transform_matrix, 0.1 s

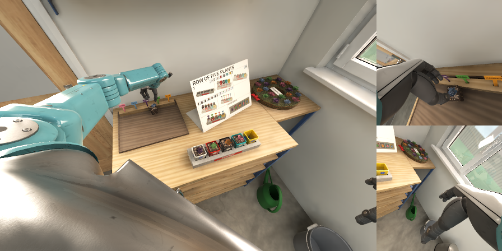R 370 -291 293, 0 0 -100, 95 -31 0, 96, tips 15 -12 123, 21 106 124, 4 106 125. L 506 560 122, -1 -1 -100, 9 -100 1, 39, tips 15 -20 124, 21 -73 125, 4 -74 125. Base. Head 32 52. Camera 91 40 656, 53 33 -78, 53 -85 0
right matrix: 0.309 0.951 0.002 0.370 0.951 -0.309 -0.001 -0.291 -0.001 0.002 -1.000 0.293; gripper: 0.096; thumb: 0.015 -0.012 0.123; index: 0.021 0.106 0.124; middle: 0.004 0.106 0.125
left matrix: 0.996 0.086 -0.006 0.506 0.086 -0.996 -0.010 0.560 -0.007 0.010 -1.000 0.122; gripper: 0.039; thumb: 0.015 -0.020 0.124; index: 0.021 -0.073 0.125; middle: 0.004 -0.074 0.125
base: 0.000 0.000 0.000
head: 0.560 0.902

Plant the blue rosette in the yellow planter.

right matrix: 0.309 0.951 0.002 0.370 0.951 -0.309 -0.001 -0.291 0.000 0.002 -1.000 0.293
left matrix: 0.996 0.094 -0.004 0.507 0.094 -0.996 -0.003 0.560 -0.004 0.002 -1.000 0.109
head: 0.559 0.902
